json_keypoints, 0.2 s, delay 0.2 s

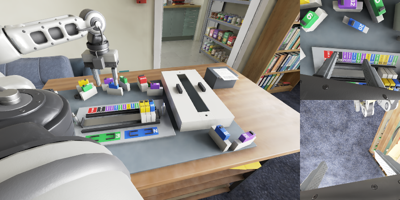R 298 -358 300, 0 0 -100, 0 100 0, 110. L 265 514 126, 0 1 -100, 76 -65 0, 58. Base. Head 49 40. Camera 96 64 410, 51 58 -64, 75 -66 0
{"right": {"points": [298.2, -357.7, 420.5, 298.2, -422.8, 300.5, 298.1, -292.8, 300.4]}, "left": {"points": [265.0, 513.2, 246.3, 294.4, 488.4, 126.1, 235.6, 539.3, 126.4]}, "base": [0.0, 0.0, 0.000], "head": [0.850, 0.699]}

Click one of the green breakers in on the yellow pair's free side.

{"left": {"points": [247.7, 552.8, 237.7, 283.2, 537.7, 117.6, 211.6, 568.3, 117.8]}, "base": [0.1, 0.0, 0.000], "head": [0.848, 0.699]}
